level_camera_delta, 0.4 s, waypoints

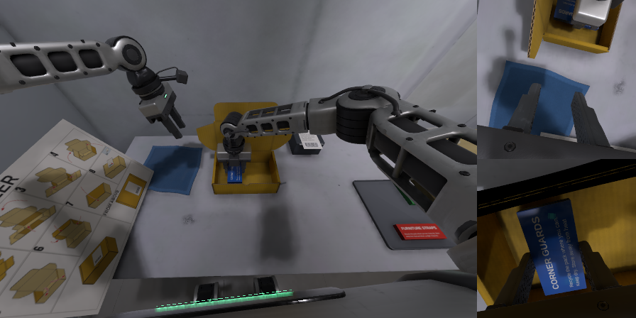R -14 494 356, 0 100 -1, 100 0 1, 53. L -182 319 382, 26 97 1, 2 0 -100, 38. Base. Head -5 50. Camera 544, 0 77 64, 100 0 0

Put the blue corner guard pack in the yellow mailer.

R500527500501500500490 L500500500 E500499
